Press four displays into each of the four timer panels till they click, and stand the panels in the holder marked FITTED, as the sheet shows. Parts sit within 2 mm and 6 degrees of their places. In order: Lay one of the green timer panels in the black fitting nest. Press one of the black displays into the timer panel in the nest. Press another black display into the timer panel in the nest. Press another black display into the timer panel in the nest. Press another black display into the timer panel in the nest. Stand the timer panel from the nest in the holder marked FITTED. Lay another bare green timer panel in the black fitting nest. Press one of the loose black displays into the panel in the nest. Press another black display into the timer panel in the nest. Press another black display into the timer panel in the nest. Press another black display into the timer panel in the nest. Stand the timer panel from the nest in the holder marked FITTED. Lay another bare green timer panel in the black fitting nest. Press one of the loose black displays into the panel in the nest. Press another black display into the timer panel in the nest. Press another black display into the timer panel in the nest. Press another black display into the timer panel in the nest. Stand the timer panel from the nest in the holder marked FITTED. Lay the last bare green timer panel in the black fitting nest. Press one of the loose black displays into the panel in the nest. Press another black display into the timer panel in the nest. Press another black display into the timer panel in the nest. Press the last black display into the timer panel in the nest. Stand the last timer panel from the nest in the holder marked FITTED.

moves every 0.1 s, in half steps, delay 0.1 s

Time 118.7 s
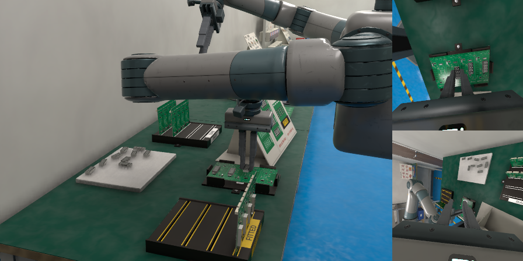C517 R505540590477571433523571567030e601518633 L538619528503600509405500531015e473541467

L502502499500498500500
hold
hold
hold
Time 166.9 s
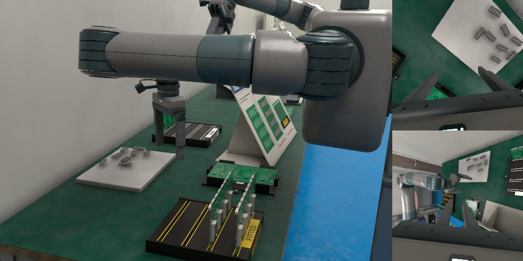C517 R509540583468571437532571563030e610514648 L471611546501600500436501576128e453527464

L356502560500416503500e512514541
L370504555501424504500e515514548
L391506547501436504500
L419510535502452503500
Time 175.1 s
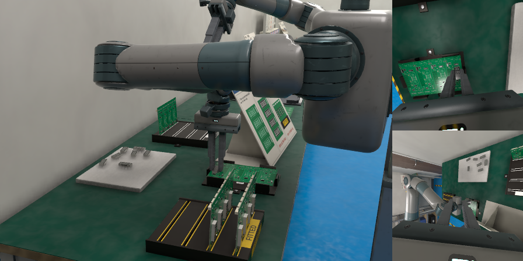C517 R509540583468571437532571563030e609515648 L516623535500600502405499531015e457535476

hold
L505514497
L505510497
L505504497
L505502497
hold
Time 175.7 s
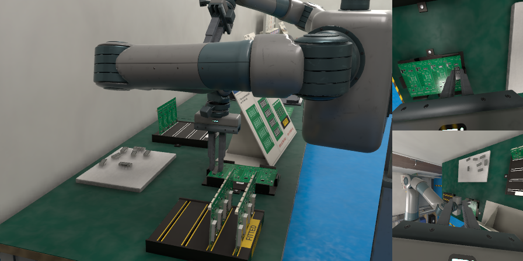C517 R509540583468571437532571563030e609515648 L516623535500600502405499532015e457535476

hold
L505502497500500500510
L505502497499500498505
L500502497500500500500
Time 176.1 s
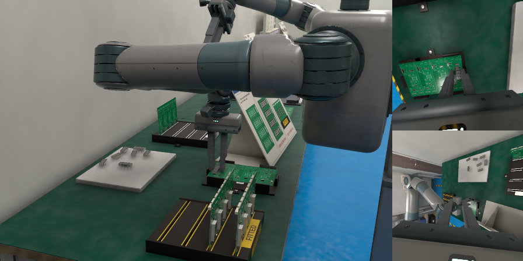C517 R510540583468571437532571563030e610515648 L516623535500600502405499532020e457535477

hold
L500500497
L500492497
L498480497500504500500
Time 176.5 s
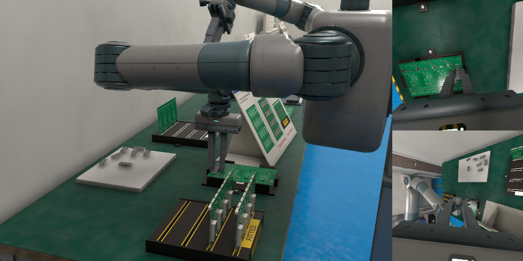C517 R509540583468571437532571563030e609515648 L516623535500600502405500532020e457535476

L478464501500518500500
L453454506500538500500e486452473
L414458514500560500500e483452456
L382468520500576500500e482460447
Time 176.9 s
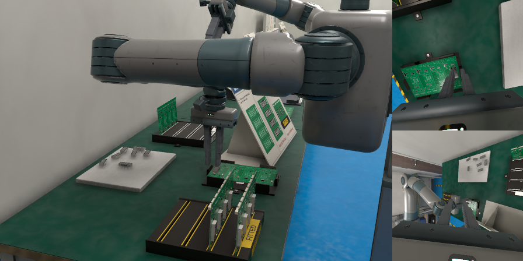C517 R509540583468571437532571563030e609514648 L510617536500600502412499548020e455529473

L358482524498584501500e483476448
L349488526498588501500e488484455
L349492526498590501500e490494465
L349494526500592503500e494500477
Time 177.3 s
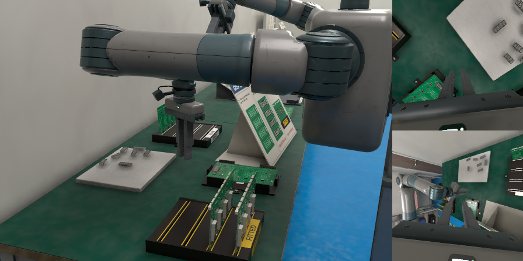C517 R509540583468571437532571563030e609515648 L486615541501600500445500584020e453526465

L348490527501592502500e496502488
L346494525501592502500
L357498523501586502500
L373502521502576503500
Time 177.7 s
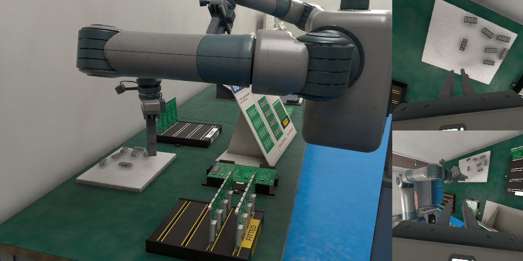C517 R509540583468571437532571563030e610514648 L460613545502600500494500600020e452526463

L399508517501562504500
L428512512501546504500
L456512507500532503500
L477510502501518502500
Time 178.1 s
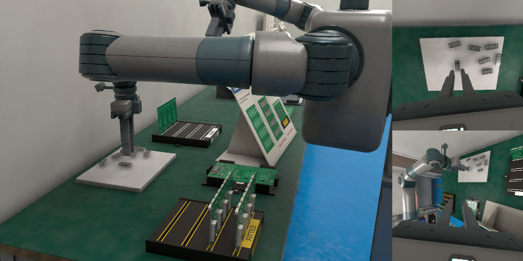C517 R509540583468571437532571563030e610514648 L446615548501600500524500597020e453529465

L490508500501510502500
hold
hold
hold
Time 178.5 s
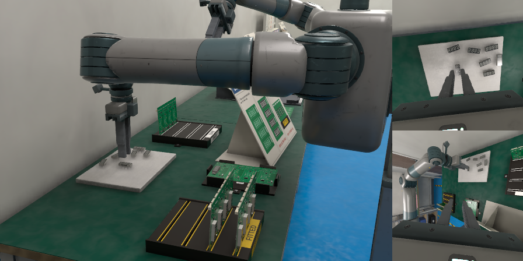C517 R509540583468571437532571563030e610514648 L445616548500600500528500596020e453530465

hold
L503520500500502500504
L504538499
L504544499500502500500
L502534499
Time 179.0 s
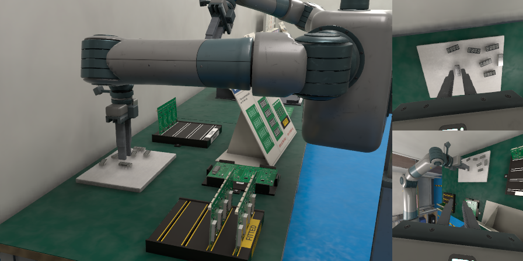C517 R509540583468571437532571563030e610514648 L445621548500600500529500596024e453533466

L500520497
L500512497
L500504497
hold
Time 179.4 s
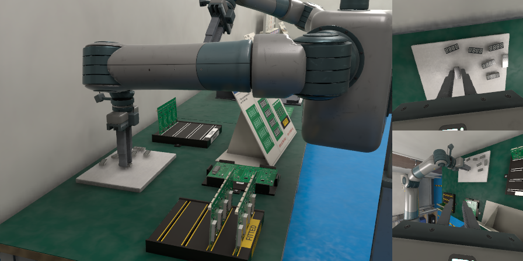C517 R509540583468571437532571563030e610514648 L445624549500600500529500596024e453535466

hold
L500498497500500500476
hold
hold
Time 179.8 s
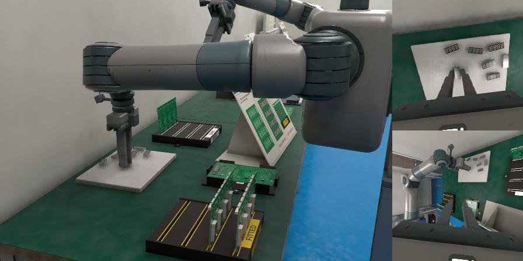C517 R509540583468571437532571563030e610514648 L445624549500600500529500596014e453535466

hold
L500496497
L500486497
L505472497501498502500
L520454493500484500500
L544442489500468497500
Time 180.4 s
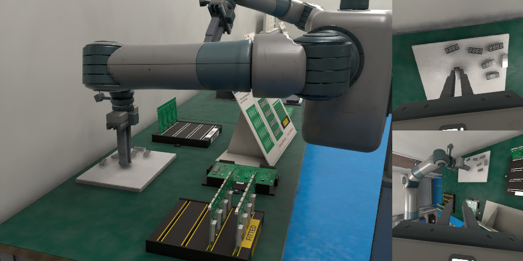C517 R509540583468571437532571563030e610514648 L445622548500600500528500596015e453532466

L584444480499448496500
L621458473499432496500e495466479
L647476465499422496500e497470485
L660488463501420494500
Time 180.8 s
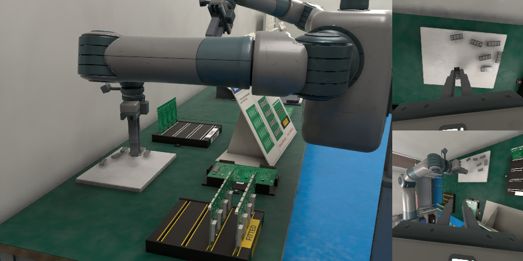C517 R509540583468571437532571563030e610514648 L459614546501600500499500600015e452526462

L664496462501418492500
L664498462501418492500
L664498462503418493500
L664498462503418493500
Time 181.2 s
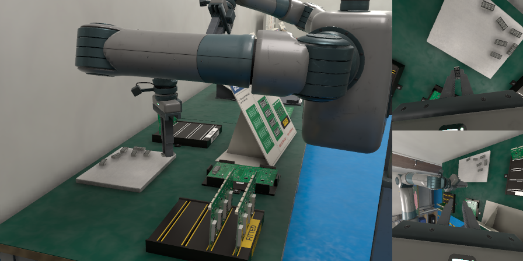C517 R509540583468571437532571563030e610515648 L486613540503600503453499588015e452525463

L663500463504420495500
L657502465504420495500
Re496502501 L640510470502428496500e521524564
L618518473502436496500
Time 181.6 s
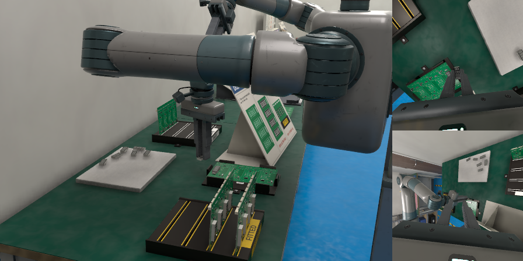C517 R509540583468571437532571563030e609515648 L515613534503600507416499554015e455528471

L585526479502450496500
L556532485503464498500
L530528491502478499500
L514518495502488499500
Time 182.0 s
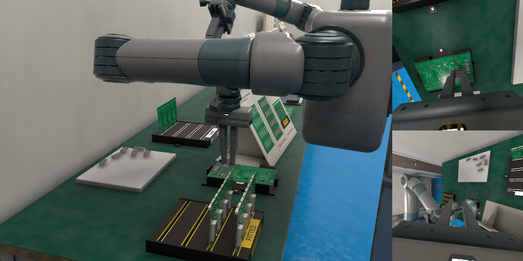C517 R509540583468571437532571563030e609515648 L526618532503600508406500534015e457534478

L505510497500494500500
hold
L502500499500498500500
hold
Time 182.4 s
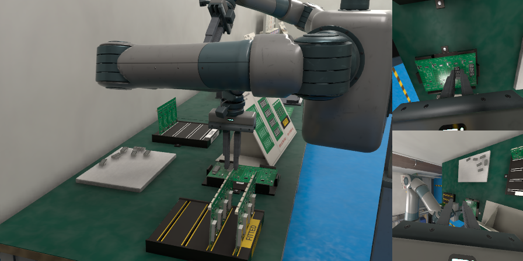C517 R509540583468571437532571563030e609515648 L527620531502600508405500530015e458535478

hold
hold
L500508500503500500500
L501514502504500499500
L503516500
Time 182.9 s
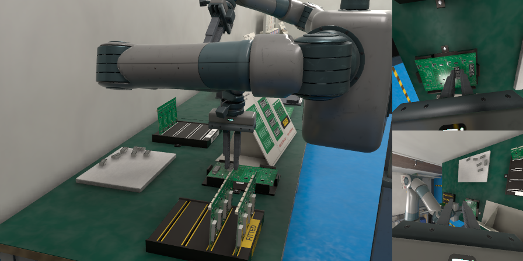C517 R509540583468571437532571563030e609515648 L527620532502600509405500530015e458536478

hold
L505504497
L507502495
L510502493
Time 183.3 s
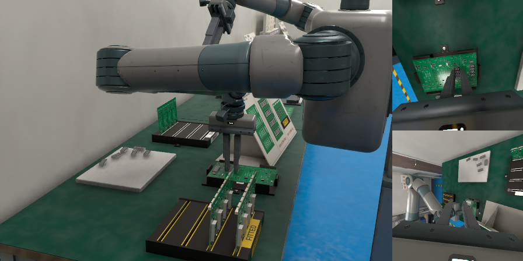C517 R509540583468571437532571563030e609515648 L527622532503599510405499530015e458538478

L510502493
L507502493
L503502490
L501502487
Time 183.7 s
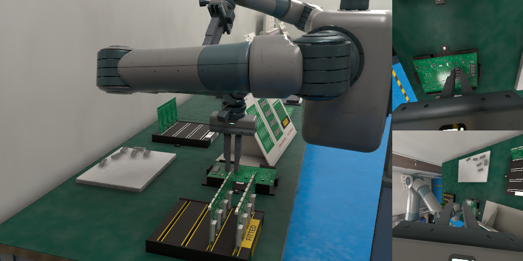C517 R509540583468571437532571563030e609515648 L527622532502599511405499530015e458538478

L498502487
L500504490497500500500
L501506494493500500500
L502508496485502503500
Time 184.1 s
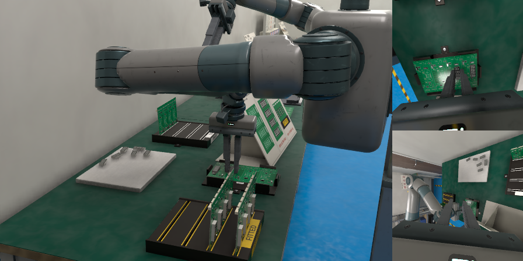C517 R509540583468571437532571563030e609515648 L527622531503599511405499530015e457538477

L503506498483502504500
L503504498486502505500
hold
hold
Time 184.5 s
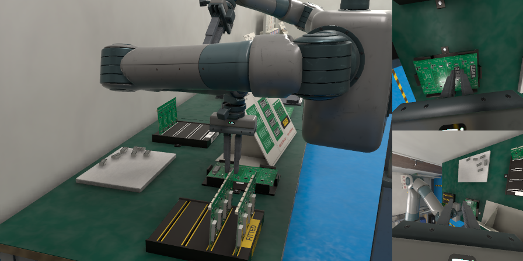C517 R509540583468571437532571563030e609515648 L527623531500600502405500531015e460537483

hold
hold
L503506498
L503510498502502499500e499500498
L503512498e499502498
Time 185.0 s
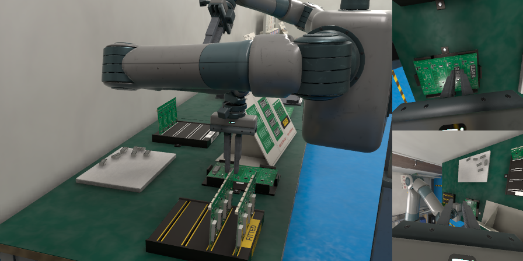C517 R509540583468571437532571563030e609515648 L527623531500600502405499531015e460536483

L503514498e502510499
hold
L503512498
L503506498
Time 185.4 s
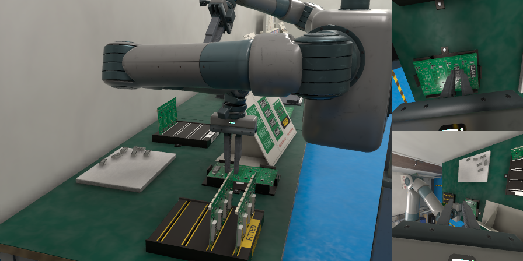C517 R509540583468571437532571563030e609515648 L527623531500600502405499531015e460536483

L503502498
L503500498
hold
hold
L503500498500500500510
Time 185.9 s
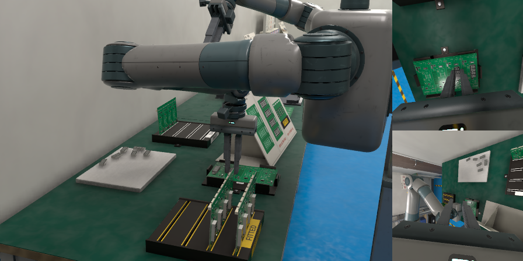C517 R509540583468571437532571563030e609515648 L527623531500600502405499531015e460536483

L503500498500500500505
hold
hold
L500498497
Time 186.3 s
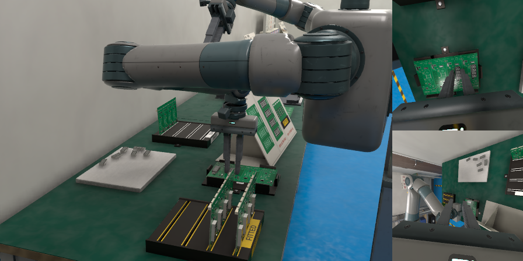C517 R509540583468571437532571563030e609515648 L528623531500600502405499531020e460536483

L500490497
L497478495500496500500
L484464487500478500500
L462456478499452498500
L431462461498422497500e462476412
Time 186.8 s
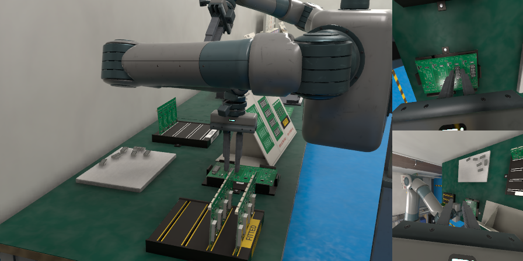C517 R509540583468571437532571563030e609515648 L526619530500600502403500525020e458533480

L403472446498398497500
L382484441497384495500
L374488447497380495500
L367494464497378495500e475502371
